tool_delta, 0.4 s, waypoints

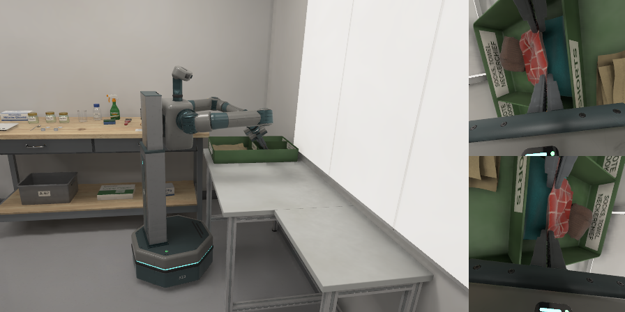R 255 669 2249, 49 83 26, 83 -53 14, 3. L 235 670 2359, 55 83 -8, -83 53 -15, 4. Base. Camera 1536, 1 31 95, 100 -4 0

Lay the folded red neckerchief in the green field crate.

R499486510516500503502 L497514510483500497502 B500500500
